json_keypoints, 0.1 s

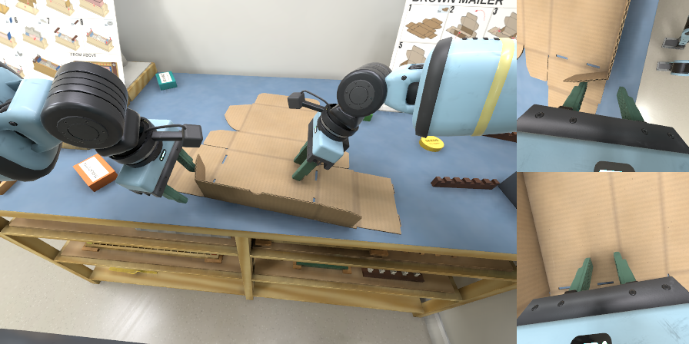R 549 -57 897, 4 36 -93, 100 -9 1, 39. L 458 167 932, 26 -21 -94, -95 13 -29, 54. Base. Camera 204 7 1266, 66 5 -75, 8 -100 0
{"right": {"points": [544.0, -100.4, 1009.1, 519.1, -54.1, 897.3, 578.3, -59.5, 897.6]}, "left": {"points": [427.2, 192.3, 1045.1, 422.8, 172.2, 921.2, 493.4, 162.4, 942.6]}, "base": [0.0, 0.0, 0.000]}

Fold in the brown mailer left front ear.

{"right": {"points": [543.8, -100.5, 995.8, 518.4, -55.7, 883.4, 577.8, -60.8, 883.8]}, "left": {"points": [431.8, 166.1, 1046.5, 428.2, 146.0, 922.5, 498.9, 136.1, 944.5]}, "base": [0.0, 0.1, 0.000]}
